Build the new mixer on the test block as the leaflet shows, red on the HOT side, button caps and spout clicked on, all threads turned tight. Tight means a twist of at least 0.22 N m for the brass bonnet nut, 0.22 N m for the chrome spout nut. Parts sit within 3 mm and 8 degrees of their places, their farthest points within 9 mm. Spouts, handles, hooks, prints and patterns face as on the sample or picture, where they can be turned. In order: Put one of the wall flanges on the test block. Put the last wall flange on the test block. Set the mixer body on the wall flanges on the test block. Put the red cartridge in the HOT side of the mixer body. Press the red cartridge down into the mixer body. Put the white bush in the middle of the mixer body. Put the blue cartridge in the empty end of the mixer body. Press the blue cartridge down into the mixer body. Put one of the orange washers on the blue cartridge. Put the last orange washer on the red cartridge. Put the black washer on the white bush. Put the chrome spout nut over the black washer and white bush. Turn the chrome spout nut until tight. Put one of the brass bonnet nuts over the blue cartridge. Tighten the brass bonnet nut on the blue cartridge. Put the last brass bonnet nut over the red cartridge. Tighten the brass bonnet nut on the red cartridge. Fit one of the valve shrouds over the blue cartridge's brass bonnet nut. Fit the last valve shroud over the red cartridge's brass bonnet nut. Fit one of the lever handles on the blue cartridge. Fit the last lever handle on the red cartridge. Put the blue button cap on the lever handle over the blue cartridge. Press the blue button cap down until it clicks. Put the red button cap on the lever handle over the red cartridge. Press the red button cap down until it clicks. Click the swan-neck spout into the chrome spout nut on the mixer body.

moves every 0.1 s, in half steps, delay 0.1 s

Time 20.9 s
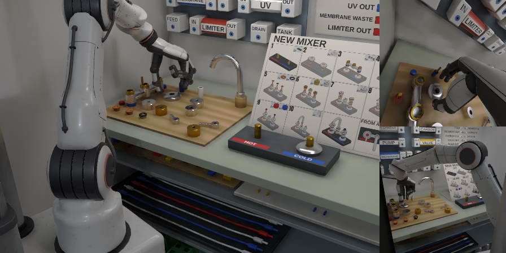C525 R484630611501600500589499545072t521520677i534612678m509613678r486557593l470555585e447537492

R500530496
R500524496
R501514497
R501504497
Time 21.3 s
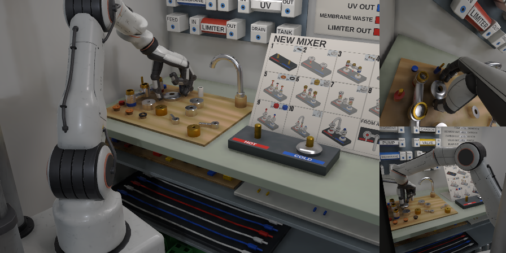C525 R484636611501600500589499545072t521520677i534612678m509613678r486557593l470555585e447538493

hold
hold
Rt500505500i500495500m500495500
hold
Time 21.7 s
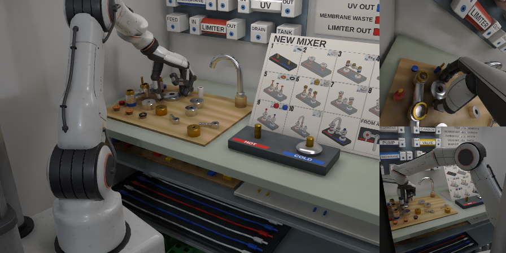C525 R484636611501600500589500545071t521520677i534612678m509612678r486557593l470555585e447538493

Ri500495500m500495500
Rt500505500i500494500m500495500
Rm500495500
Rt500505500i500494500m500495500
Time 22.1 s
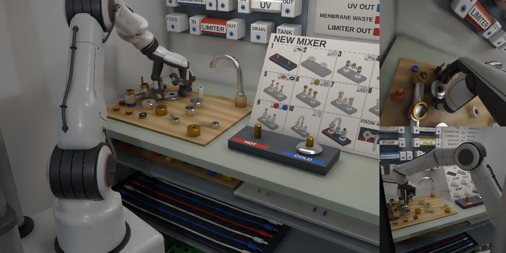C525 R484636611500600500589500545061t521523677i534605678m509605678r486557593l470555585e447538493

Rt500501500i499500500m500495500
Rt500504499i499498499m500499499
Rt500508499i499497499m500498499r500500497l500501497
Rt500510499i500496499r500500496l501501496
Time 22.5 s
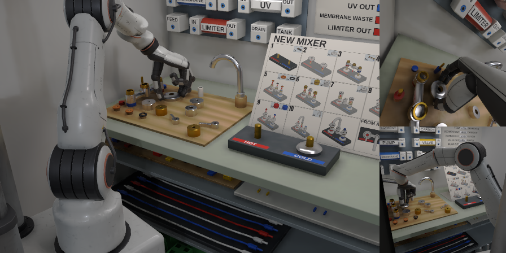C525 R484636611500600500589500545060t521522677i533604678m509604678r486557593l470555584e447538493

Rm500497499r500500496
Rr500500496l501501496
Ri499496500r500500496
Rr500500496l501501497
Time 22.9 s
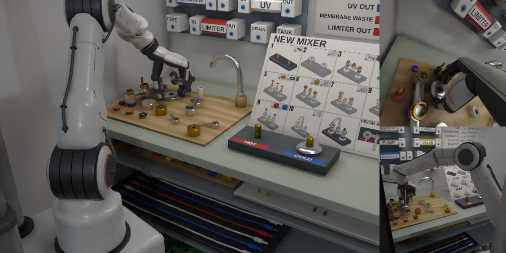C525 R484636611500600500589500545059t521523677i534603678m509603678r486557587l470557579e447538493

Rr500501496l500501497
R499494498
R499484498i500496499r499501496l500501497
R503460492
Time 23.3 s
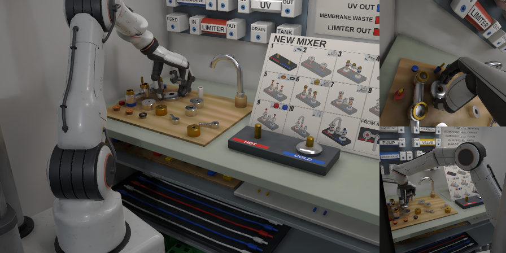C525 R484635611501600500589500545059t521523677i534603678m509604678r486558583l470558576e447538493

R508434485r499501497l500501497
R520420468
R536426446r500502498l500501498
R548444427
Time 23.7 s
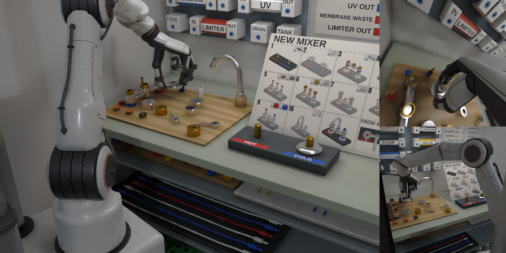C525 R489620604501600500589499545059t521523677i534603678m509604678r486559580l469559573e448533484

R556464416
R560480410r499502499
R563490406
R562496409
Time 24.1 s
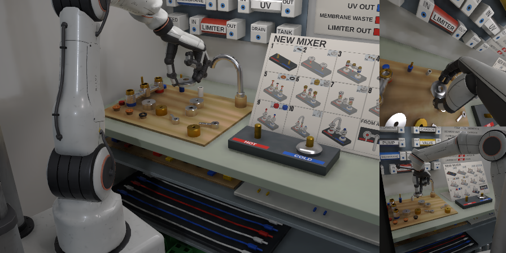C525 R501615585501600500589499545059t521523677i534603678m509604678r485561579l469560572e449526468

R562500409498502501500
R562500409
R561498407
R561498407
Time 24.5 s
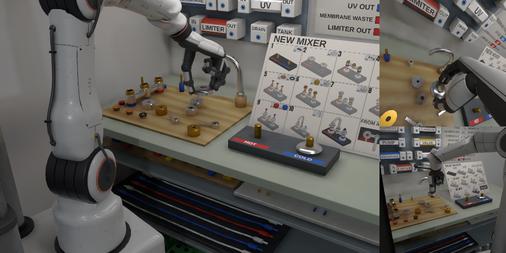C525 R515615565500600500589500545059t521523677i534603678m509604678r485561579l469560572e448523454

R561498407
R562498409
R561498411
R562498409
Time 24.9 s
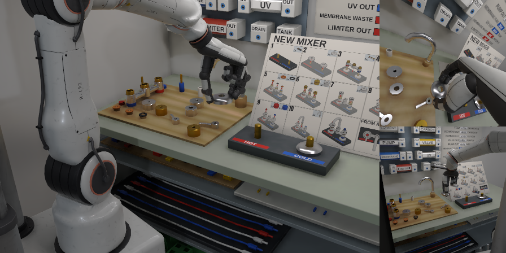C525 R528615545499600500589501545059t521523677i534603678m509604678r485561579l469560572e444523444

R560498410
R559498412
R553498422
R543500434
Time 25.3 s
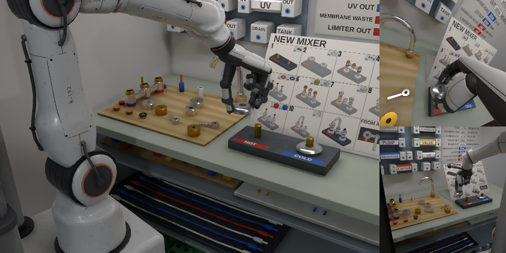C525 R540615527499600500589501545059t521523677i534603678m509604678r485561579l469560572e440523441

R536498446
R526498462
R516500479
R508500489
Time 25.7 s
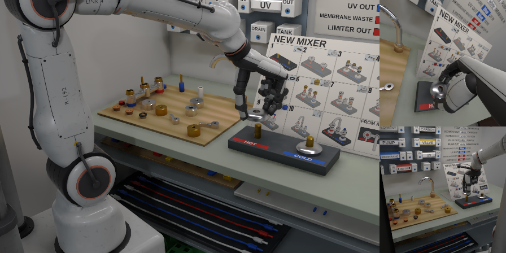C525 R546615518499600500590501544059t521523677i534603678m509604678r485561579l469560572e439523441

R504498494
hold
hold
Rt502509499
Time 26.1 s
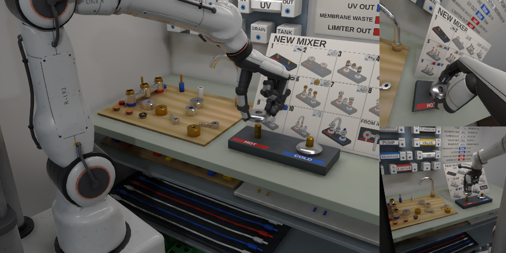C525 R547615517499600500590501544059t521523677i534603678m509604678r485561579l469560572e439523441

hold
hold
hold
R499500498
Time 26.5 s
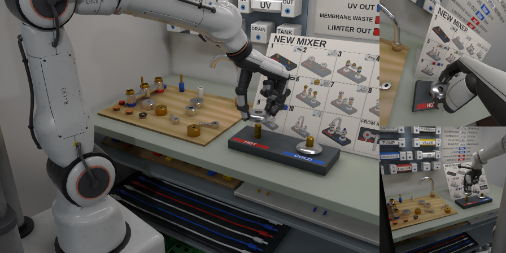C525 R547615518499600500590501544059t522524677i534604678m509604678r485561579l469560572e439523441

hold
R498500501
hold
hold
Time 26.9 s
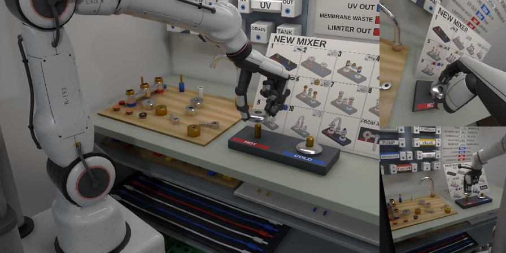C525 R547615518500600500590501544059t522524677i534604678m509604678r485561579l469560572e439523441

hold
R501510497
R501520497
R499526498501500502500t500508499
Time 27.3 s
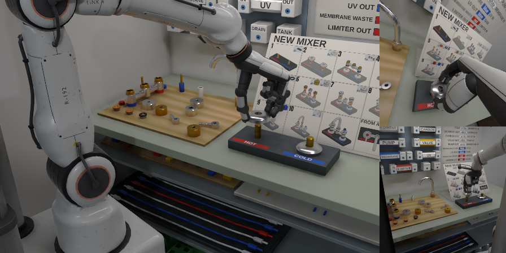C525 R547618518499600499590501544059t522524677i534604678m509604678r485561579l469560572e440523441

R500524500
R499524498
R499526498
R499534498
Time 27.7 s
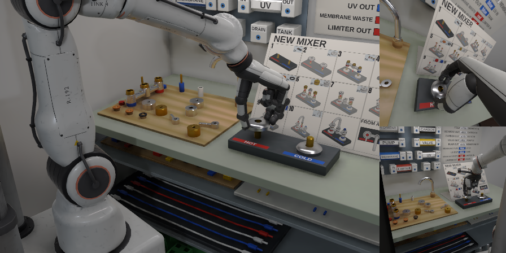C525 R547624518499600500590501544059t522524677i534604678m509604678r485561579l469560572e441523442

R500538500
R500528500
R499518498
R499508498
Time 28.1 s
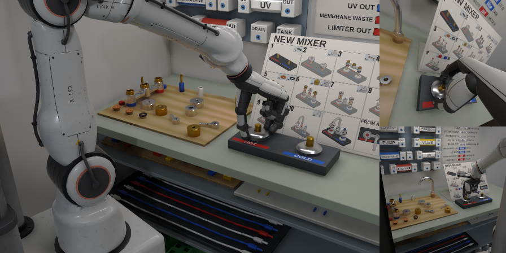C525 R547630518499600500590501544059t522524677i534604678m509604678r485561579l469560572e443523444

hold
R499500498
hold
hold
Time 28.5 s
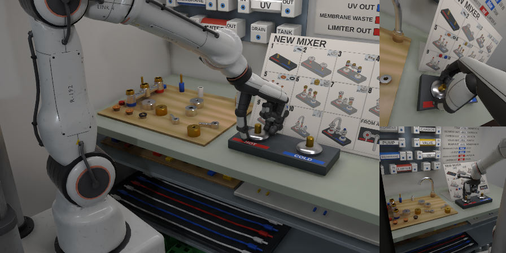C525 R547631518499600500590501544059t522524677i534604678m509604678r485561579l469560572e443523444

Rt500504500i500498500m500498500
Rt500499500i500499500m500499500
Ri500501500m500501500
Rt500499500i500502500m500502500
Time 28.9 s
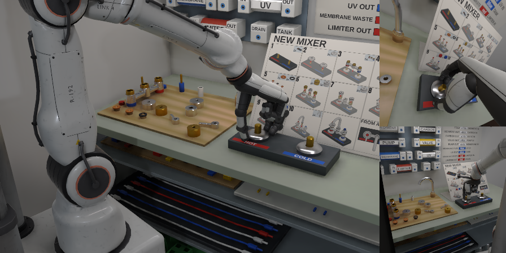C525 R547631518499600500590501544061t521522677i534604678m509604678r485561579l469560572e443523444

Rt500498500i500503500m500503500
R500498500t500497500i500503500m500503500
R500488500t500496500i500508500m500508500r500498505l501498504
R498474501500498500500t500499500l500498504
